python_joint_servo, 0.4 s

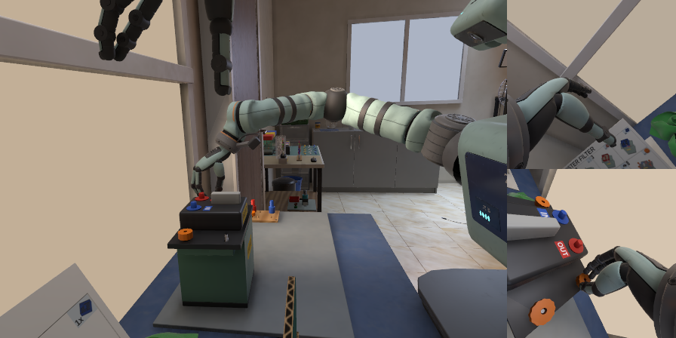R joints 109 65 -89 87 108 -59 40, 641 -178 199, 0 -1 -100, 91 42 -1, 15, tips 12 26 105, 20 53 106, 5 53 105. L joints 144 86 -94 108 -120 84 -149, 538 239 445, 34 0 -94, -94 0 -34, 81, tips 13 10 103, 18 -89 104, 3 -90 105. Torso joints 182. Base. Camera 426 501 413, 15 -96 -22, -99 -15 -4
right.servo_j([1.900, 1.129, -1.558, 1.518, 1.891, -1.037, 0.702])
right.gripper.move(0.015)
right.move_thumb(0.012, 0.026, 0.105)
right.move_index(0.020, 0.053, 0.106)
right.move_middle(0.005, 0.053, 0.105)
left.servo_j([2.516, 1.506, -1.633, 1.887, -2.101, 1.464, -2.600])
left.gripper.move(0.081)
left.move_thumb(0.013, 0.010, 0.103)
left.move_index(0.018, -0.089, 0.104)
left.move_middle(0.003, -0.090, 0.105)
torso.move(0.182)
base.move(0.000, 0.000, 0.000)

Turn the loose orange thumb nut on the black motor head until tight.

right.servo_j([2.065, 1.039, -1.776, 1.570, 1.711, -1.214, 1.535])
right.move_index(0.020, 0.053, 0.105)
right.move_middle(0.005, 0.053, 0.106)
left.servo_j([2.523, 1.501, -1.641, 1.882, -2.098, 1.462, -2.601])
torso.move(0.181)
